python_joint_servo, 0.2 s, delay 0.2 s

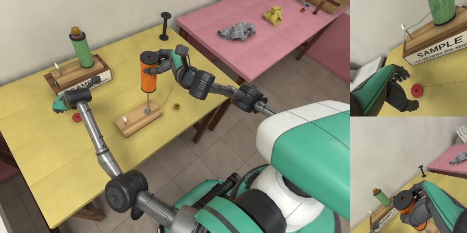R joints 86 4 -54 101 6 -103 126, 611 78 318, 68 54 -50, 63 -78 0, 49, tips 14 15 124, 20 78 125, 3 80 126, -13 76 121, -28 74 109. L joints 77 25 -29 52 20 -75 31, 753 351 59, 0 -1 -100, -90 -44 0, 67, tips 15 -6 124, 21 -87 125, 4 -88 125, -12 -88 122, -27 -90 109. Torso joints 158. Base. Camera 214 343 777, 35 -40 -85, -59 -80 13
right.servo_j([1.506, 0.068, -0.939, 1.758, 0.103, -1.792, 2.203])
right.gripper.move(0.049)
right.move_thumb(0.014, 0.015, 0.124)
right.move_index(0.020, 0.078, 0.125)
right.move_middle(0.003, 0.080, 0.126)
right.move_ring(-0.013, 0.076, 0.121)
right.move_little(-0.028, 0.074, 0.109)
left.servo_j([1.336, 0.435, -0.510, 0.909, 0.352, -1.301, 0.547])
left.gripper.move(0.067)
left.move_thumb(0.015, -0.006, 0.124)
left.move_index(0.021, -0.087, 0.125)
left.move_middle(0.004, -0.088, 0.125)
left.move_ring(-0.012, -0.088, 0.122)
left.move_little(-0.027, -0.090, 0.109)
torso.move(0.158)
base.move(0.000, 0.000, 0.000)

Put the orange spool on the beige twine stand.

right.servo_j([1.462, 0.085, -0.960, 1.782, 0.077, -1.774, 2.221])
right.gripper.move(0.034)
right.move_thumb(0.016, 0.044, 0.117)
right.move_index(0.020, 0.061, 0.122)
right.move_middle(0.004, 0.069, 0.123)
right.move_ring(-0.012, 0.073, 0.121)
